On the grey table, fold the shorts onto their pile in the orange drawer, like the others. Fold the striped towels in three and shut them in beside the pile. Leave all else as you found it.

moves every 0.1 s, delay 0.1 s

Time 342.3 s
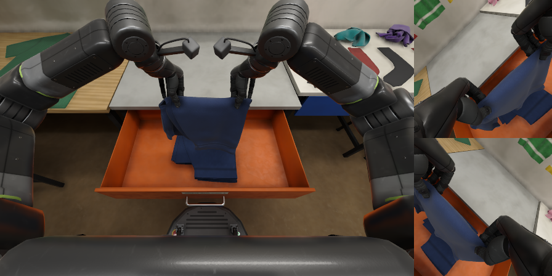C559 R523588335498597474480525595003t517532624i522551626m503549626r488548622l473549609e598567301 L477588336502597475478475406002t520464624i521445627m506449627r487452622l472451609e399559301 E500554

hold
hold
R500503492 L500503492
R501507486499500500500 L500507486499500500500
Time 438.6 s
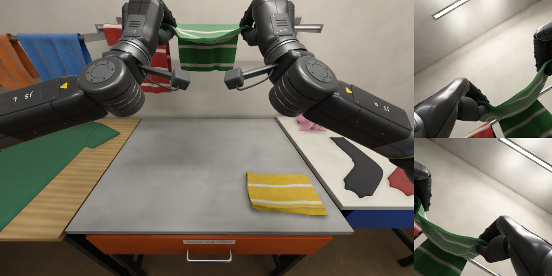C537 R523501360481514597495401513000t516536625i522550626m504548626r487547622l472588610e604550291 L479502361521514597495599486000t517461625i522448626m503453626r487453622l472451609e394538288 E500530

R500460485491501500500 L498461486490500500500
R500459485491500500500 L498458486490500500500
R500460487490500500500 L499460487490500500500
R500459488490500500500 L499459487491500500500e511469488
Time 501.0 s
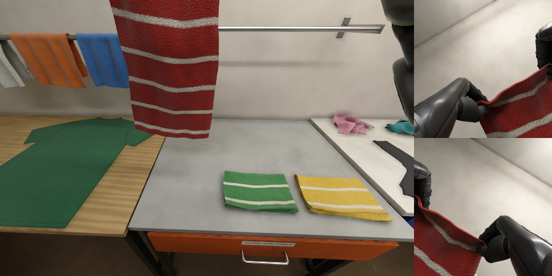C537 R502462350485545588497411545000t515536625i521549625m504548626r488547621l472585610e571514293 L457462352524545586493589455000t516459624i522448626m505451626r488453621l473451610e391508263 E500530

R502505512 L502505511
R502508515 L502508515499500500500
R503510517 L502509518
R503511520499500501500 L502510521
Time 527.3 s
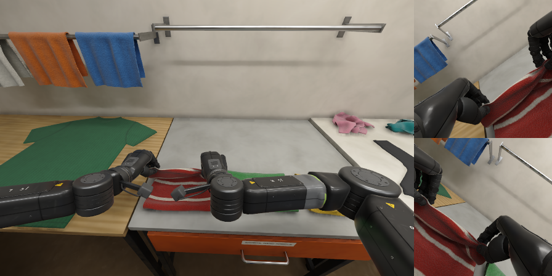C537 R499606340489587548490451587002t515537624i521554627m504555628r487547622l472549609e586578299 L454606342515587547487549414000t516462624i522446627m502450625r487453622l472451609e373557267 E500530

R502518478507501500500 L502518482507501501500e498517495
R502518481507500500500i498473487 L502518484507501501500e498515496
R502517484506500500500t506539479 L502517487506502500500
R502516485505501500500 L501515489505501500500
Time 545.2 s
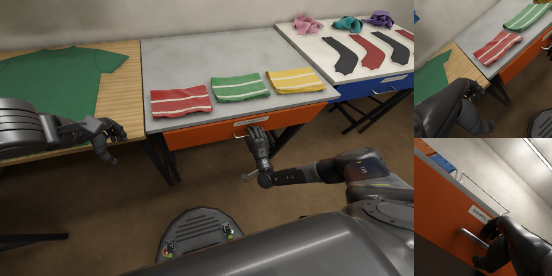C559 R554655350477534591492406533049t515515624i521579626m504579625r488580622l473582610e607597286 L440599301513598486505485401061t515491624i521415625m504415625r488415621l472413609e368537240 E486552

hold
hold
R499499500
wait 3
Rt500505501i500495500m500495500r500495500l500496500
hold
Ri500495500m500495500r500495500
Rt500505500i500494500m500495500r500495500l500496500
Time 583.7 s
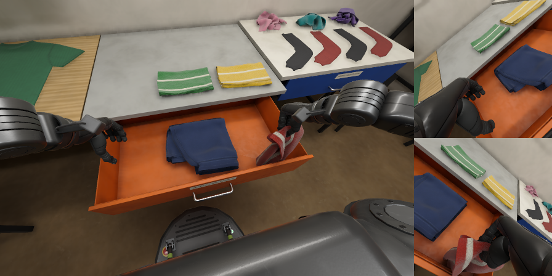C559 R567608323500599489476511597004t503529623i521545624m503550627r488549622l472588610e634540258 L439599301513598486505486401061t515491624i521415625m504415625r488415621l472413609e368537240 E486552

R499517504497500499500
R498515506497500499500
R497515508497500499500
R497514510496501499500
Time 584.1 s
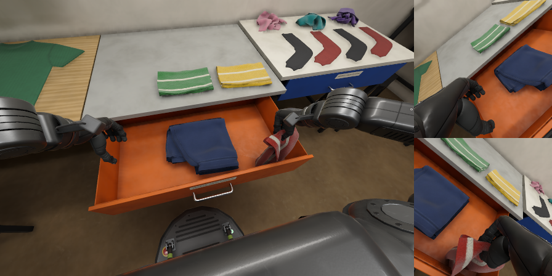C559 R566615325501599485476515596004t503529623i521545624m503550627r488549622l472588610e634545263 L439599301513598486505486401061t515491624i521415625m504415625r488415621l472413609e368537240 E486552

R497513512496501499500
R496512513496500499500r501494497
R496513514497500498500
R496513515497500498500
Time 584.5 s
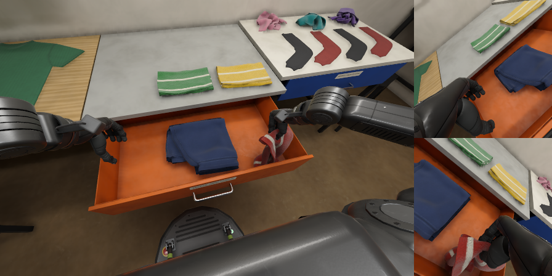C559 R565621329502598479477521595004t503528623i521545624m503550627r488549622l472588610e632554269 L439599301513598486505486401061t515491624i521415625m504415625r488415621l472413609e368537239 E486552

R496513516497500499500
R495512516497500499500
R495512515497500499500
R496511514498500499500
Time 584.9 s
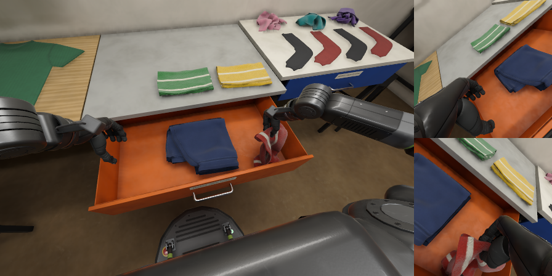C559 R564627336504597475477525594004t503528623i521545624m503550627r488549622l472588610e629563276 L439599301513598486505486401061t515491624i521415625m504415625r488415621l472413609e368537239 E486552

R497509513498501499500e492510512
R497508511
R497506509499500499500
R498504506
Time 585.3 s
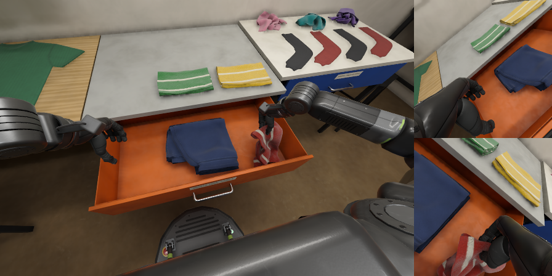C559 R562632342505596472478528593004t503528623i521545624m503550627r488549622l472588610e625569281 L439599301513598486505486401061t515491624i521415625m504415625r488415621l472413609e368537239 E486552

R499501504
R499500502
hold
hold
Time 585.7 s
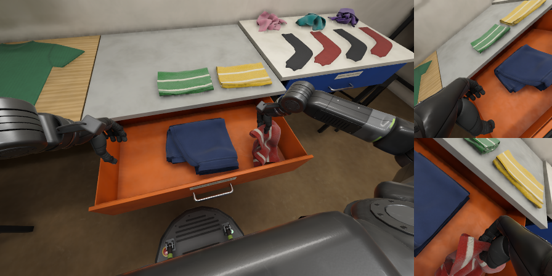C559 R562634344505596471477529593004t503528623i521545624m503550627r488549622l472588610e624571283 L439599301513598486505485401061t515491624i521415625m504415625r488415621l472413609e368537239 E486552

hold
R500497499
R499495500
R499492502
R499489503
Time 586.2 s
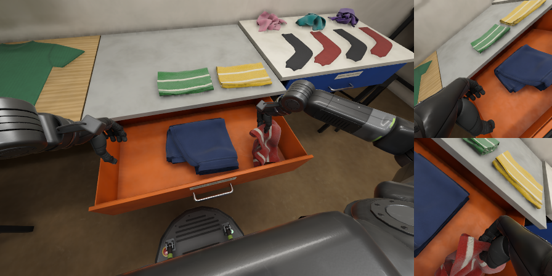C559 R562633344505596472477529593004t503528623i521545624m503550627r488549622l472588610e624571283 L439599301513598486505485401061t515491624i521415625m504415625r488415621l472413609e368537240 E486552

R499487505501500500500
R498486506
R497486508502500501500
R497487509502500501500
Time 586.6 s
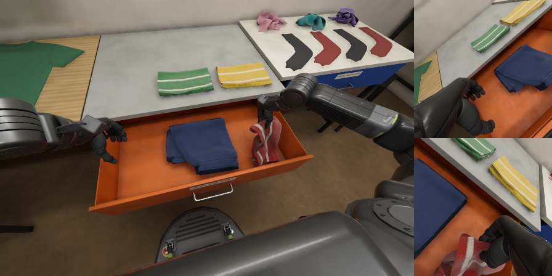C559 R561628346505596473477528593004t503528623i521545624m503550627r488549622l472588610e623570284 L439599301513598486505485401061t515491624i521415625m504415625r488415621l472413609e368537240 E486552

R497489510503500501500
R497492511503500500500
R497495512503500500500
R497498512504500501500
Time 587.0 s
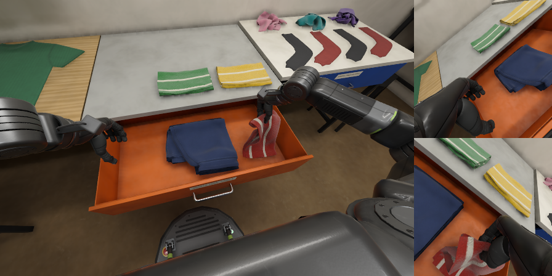C559 R560624351504597477477524594004t503529623i521545624m503550627r488549622l472588610e622570285 L439599301513598486505485401061t515491624i521415625m504415625r488415621l472413609e368537240 E486552

R497500512504500501500
R497502511504501501500
R497502511504501501500
R498503509504500501500
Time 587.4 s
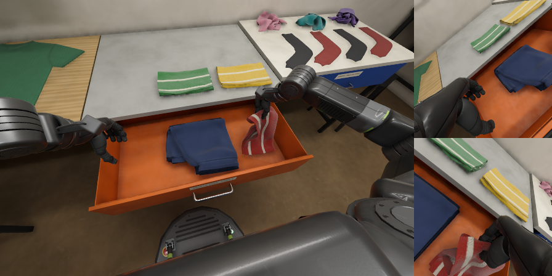C559 R559625357502598482477518596004t503529623i521546624m503550627r488549622l472588610e621572287 L439599301513598486505485401061t515491624i521415625m504415625r488415621l472413609e368537239 E486552

R498502506
R498502503502500500500
R499500501
hold
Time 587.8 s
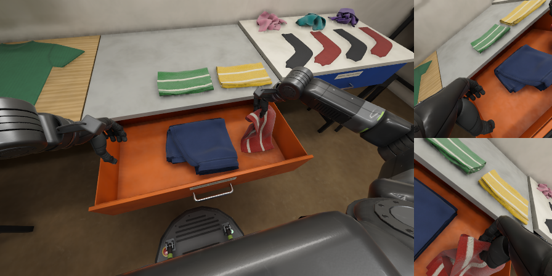C559 R558626359502599485476515596004t503529623i521546624m503550627r488549622l472588610e620574288 L439599301513598486505485401061t515491624i521415625m504415625r488415621l472413609e368537239 E486552

hold
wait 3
R500501499
R500504499
R499508500501500501500
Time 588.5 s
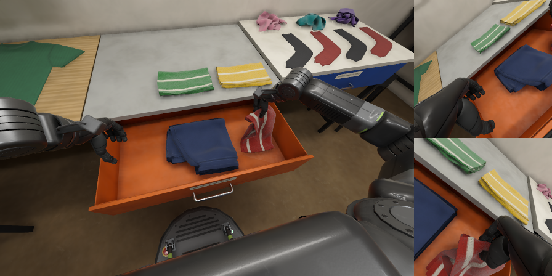C559 R558627359502599485476515596004t503529623i521546624m503550627r488549623l472588610e620574288 L439599301513598486505485401061t515491624i521415625m504415625r488415621l472413609e368537239 E486552

R499511500502500501500
R500515500503500500500
R500517501503500500500
R499518502504501501500
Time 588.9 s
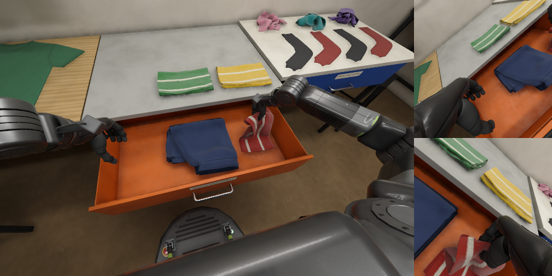C559 R558633360501599488476512596004t503529623i521546624m503550627r488549623l472588610e620575287 L439599301513598486505485401061t515491624i521415625m504415625r488415621l472413609e368537239 E486552

R499519503504501501500
R499519503504500501500
R498518504505500501500
R498515506505500501500
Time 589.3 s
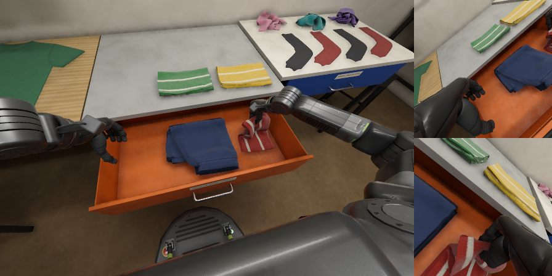C559 R558641361500600493476507597004t503529623i521546624m503551627r488549623l472588610e619578286 L439599301513598486505485401061t515491624i521415625m504415625r488415621l472413609e368537239 E486552

R498515507505500501500
R498514508506500501500t516542481
R498514508506501502500
R498513509506501502500
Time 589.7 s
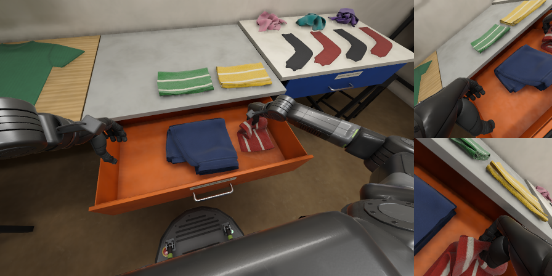C559 R557648365498600501476499597004t503530623i521546624m503551628r488550623l472588610e618582285 L439599301513598486505485401061t515491624i521415625m504415625r488415621l472413609e368537239 E486552

R497513509505500501500
R497512510505500501500
R498512511505500501500
R497511510505500501500
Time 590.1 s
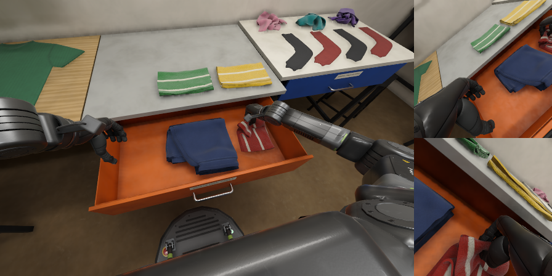C559 R555653370496600508476492597003t503530623i521546624m503551628r488550623l472588610e615587286 L439599301513598486505485401061t515491624i521415625m504415625r488415621l472413609e368537239 E486552

R497509509504500501500
R498509508503500501500
R499507507503500500500e495504503
R498505505
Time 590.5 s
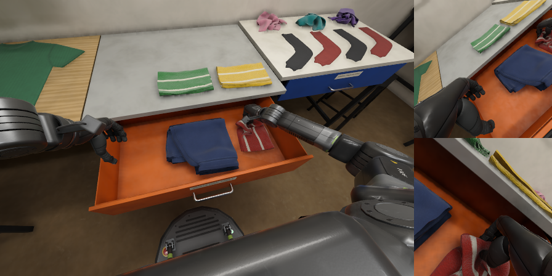C559 R555657374495599512476487596003t503530623i521546624m503551628r488550623l472588610e612591286 L439599301513598486505485401061t515491624i521415625m504415625r488415621l472413609e368537240 E486552

R499503503
R499503501501500501500
hold
hold
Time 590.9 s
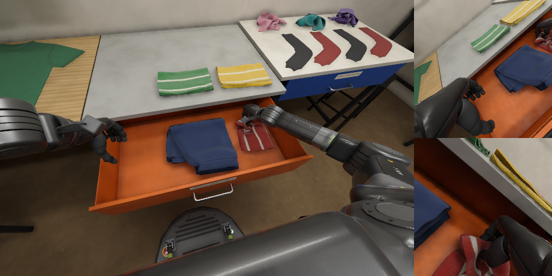C559 R554658376495599514476485596003t503530623i521546624m503551628r488550623l472588610e611591288 L439600301513598486505485401061t515491624i521415625m504415625r488415621l472413609e368537240 E486552

hold
R500501499t515537485i498485492m502488492r500497498
R500500499t513515496i500506501m500508499r499509500
R500499499t512488502i500530503m499526499r497528500
R500498499t511476502i500533502m498532499r499534500l501498500
R499496500t509472501i499527498m499524497r501523499
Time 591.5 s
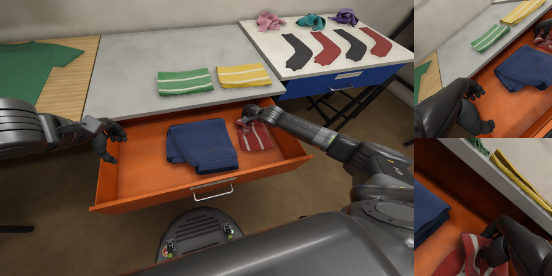C559 R554658375495599514476485596013t508532623i522558627m504563628r486562623l472588610e611591287 L439600301513598486505485401061t515491624i521415625m504415625r488415621l472413609e368537240 E486552

R499496500t505477499i500517498m500511498r501506498l501498500
R500496500t504485498i500507499r501503498l500502499
Ri500502500m501500500r501502499l500502499
R500497500t500496499
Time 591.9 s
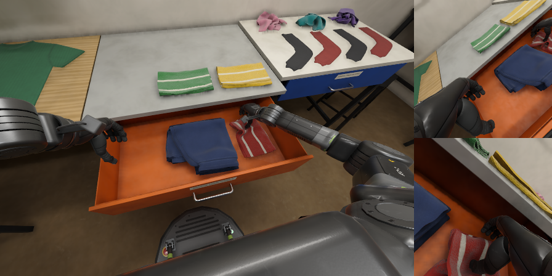C559 R554657376494599514476485596068t518503624i521586625m504586626r487583622l474582611e611591287 L439600301513598486505485401061t515491624i521415625m504415625r488415621l472413609e368537239 E486552

R500498500501500500500t499500500m500499500l499505499
R500498501t498502501
R500498500501500500500t498504501
Rt498505501l499504499
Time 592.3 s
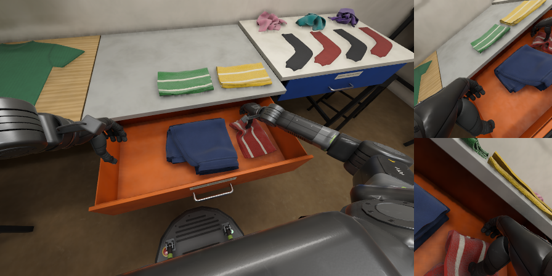C559 R554657376494599515476484596070t517500623i521586625m504585626r488586622l473585610e611591287 L439599301513598486505485401061t515491624i521415625m504415625r488415621l472413609e368537239 E486552

R500498500501500500500t498505500l499504499
R500497500t498505500l499504499
R500497499502500501500t499504500
R500496499
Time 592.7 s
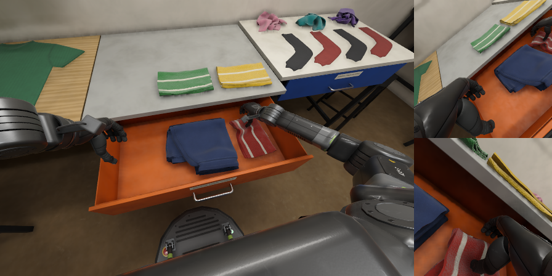C559 R554656376494599516476483596064t515506624i521586625m504585626r488586622l472590609e611591287 L439599301513598486505485401061t515491624i521415625m504415625r488415621l472413609e368537239 E486552

R500496499
R500495499501500500500
R500496498
R500497498501500500500
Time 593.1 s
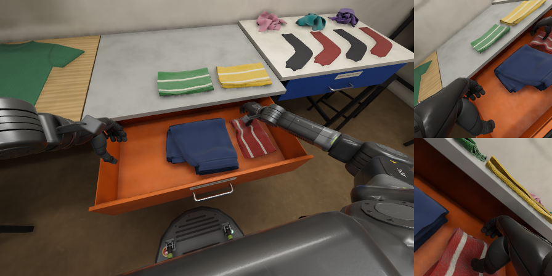C559 R554655376494598518476481595062t515508624i521586625m504585626r488586622l472591609e612591286 L439599301513598486505485401061t515491624i521415625m504415625r488415621l472413609e368537239 E486552

R500497498
R500497499501500500500
hold
hold
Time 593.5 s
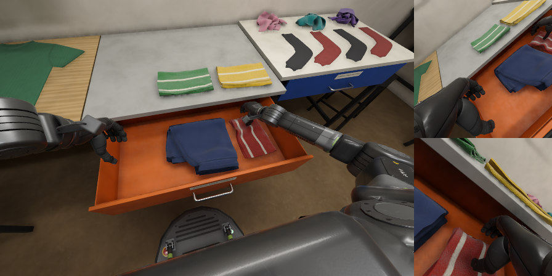C559 R554654376494598519476480595062t515508624i521586625m504585626r488586622l472591609e613591286 L439600301513598486505485401061t515491624i521415625m504415625r488415621l472413609e368537239 E486552

hold
R499498499
R500496499
R500494498501500500500
R501493497
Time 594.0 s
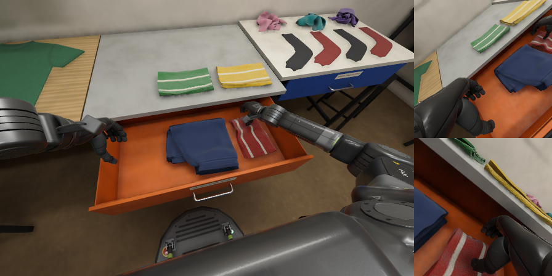C559 R554653376494598519476480595062t515508624i521586625m504585626r488586622l472591609e613590286 L439600301513598486505485401061t515491624i521415625m504415625r488415621l472413609e368537239 E486552

R501493495502500501500
R501493494503500501500
R502494492503500501500
R502494490503500501500
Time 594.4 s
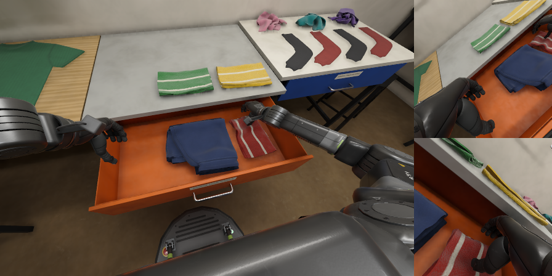C559 R554651374493597522477477594062t515508624i521586625m504585626r488586622l472591609e615590284 L439600301513598486505485401061t515491624i521415625m504415625r488415621l472413609e368537239 E486552

R503492488504500501500
R503491486504500501500
R503488486504500501500
R503486486503500501500
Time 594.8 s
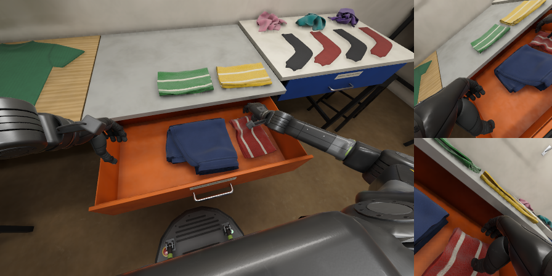C559 R555648369491596527477472593062t515508624i521586625m504585626r488586622l472591609e618588279 L439599301513598486505485401061t515491624i521415625m504415625r488415621l472413609e368537240 E486552

R503482486
R504478487501500500500
R504473487
R503470487499500500500
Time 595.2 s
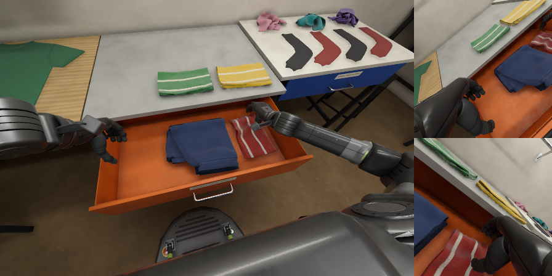C559 R557640364491595530477469592062t515508624i521586625m504585626r488586622l472591609e623583275 L439599301513598486505485401061t515491624i521415625m504415625r488415621l472413609e368537240 E486552

R501465488498500499500
R500462489497500499500
R500458491496500499500
R499457492494500499500
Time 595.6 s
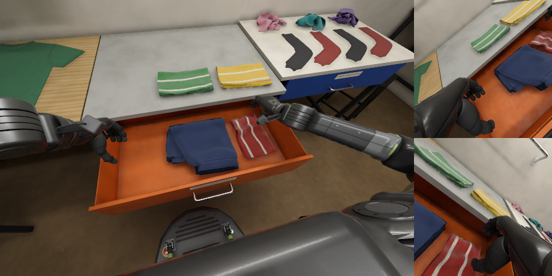C559 R558626359492596527477472593062t515508624i521586625m504585626r488586622l472591609e627573274 L439599301513598486505485401061t515491624i521415625m504415625r488415621l472413609e368537240 E486552

R498457492494500499500
R497459493494500498500
R498463495494500498500
R497469496495499499500
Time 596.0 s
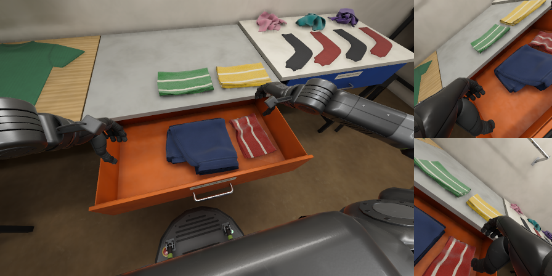C559 R557608356494598519477480595062t515508624i521586625m504585626r488586622l472591609e629565275 L439599301513598486505485401061t515491624i521415625m504415625r488415621l472413609e368537240 E486552

R498477497496499499500
R498485497
R499492498499500500500
hold
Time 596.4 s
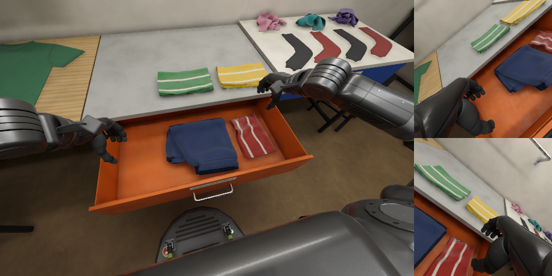C559 R556600355495599515476485596062t515508624i521586625m504585626r488586622l472591609e628564277 L439599301513598486505485401061t515491624i521415625m504415625r488415621l472413609e368537240 E486552

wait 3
R500499500
R500500501
hold
hold
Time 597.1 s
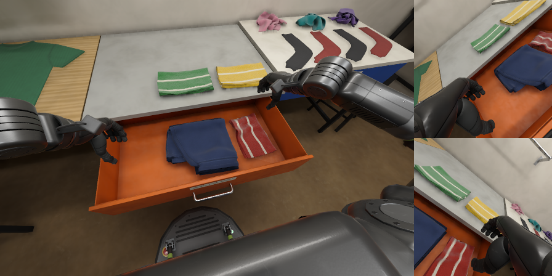C559 R557600355494599514476485596062t515508624i521586625m504585626r488586622l472591609e628564277 L439599301513598486505485401061t515491624i521415625m504415625r488415621l472413609e368537240 E486552

hold
R498514486497500500500
R497529474493500500500
R497537470492500499500
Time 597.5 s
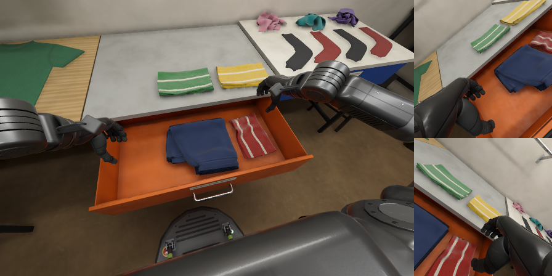C559 R556604351494599511476488596062t515508624i521586625m504585626r488586622l472591609e628564276 L439600301513598486505485401061t515491624i521415625m504415625r488415621l472413609e368537239 E486552

R497537473492500499500
R497539477492500500500
R498541481492500500500
R499540487493500500500e498511501
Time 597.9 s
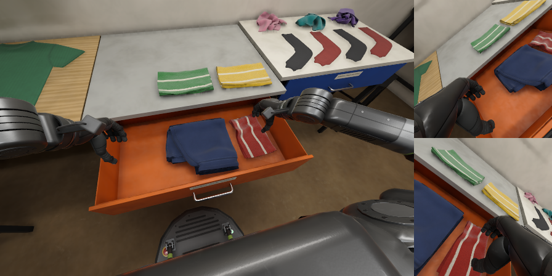C559 R555621341495600500476499597062t515508624i521586625m504585626r488586622l472591609e629564274 L439599301513598486505485401061t515491624i521415625m504415625r488415621l472413609e368537240 E486552

R500541490493500499500e497513503
R501543494494500499500
R501544495494500500500
R501546496494500500500
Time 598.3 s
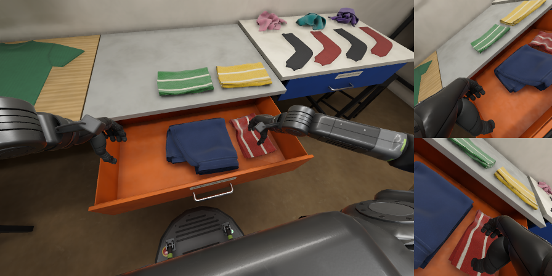C559 R555641336495599489476510597062t515508624i521586625m504585626r488586622l472591609e627572275 L440599301513598486505485401061t515491624i521415625m504415625r488415621l472413609e368537239 E486552

R501543498495500499500
R500528499
hold
R500499499
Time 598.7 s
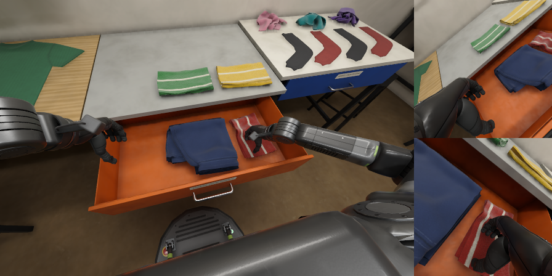C559 R555653335496599484476515596062t515508624i521586625m504585626r488586622l472591609e625578275 L439599301513598486505485401061t515491624i521415625m504415625r488415621l472413609e368537239 E486552

hold
hold
hold
R500505500
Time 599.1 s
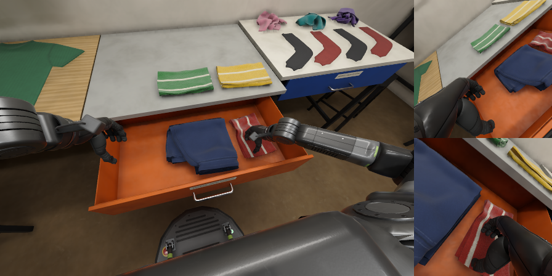C559 R556653335496599484476515596062t515508624i521586625m504585626r488586622l472591609e625578275 L439599301513598486505485401061t515491624i521415625m504415625r488415621l472413609e368537239 E486552

R500510500
R500512499
R500509500
R499504500
